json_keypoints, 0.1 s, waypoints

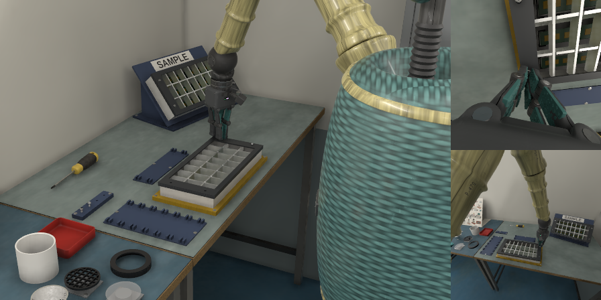R 528 -646 71, 4 -1 -100, 61 79 1, 7. Base. Camera 185 1009 790, 17 -89 -42, -98 -20 2
{"arm": {"points": [523.3, -644.2, 190.7, 519.6, -656.7, 70.6, 536.3, -635.1, 70.9]}, "base": [0.0, 0.0, 0.000]}

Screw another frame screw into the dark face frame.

{"arm": {"points": [520.9, -646.6, 189.2, 514.7, -655.9, 69.3, 531.2, -644.3, 69.2]}, "base": [-0.1, 0.0, -0.001]}
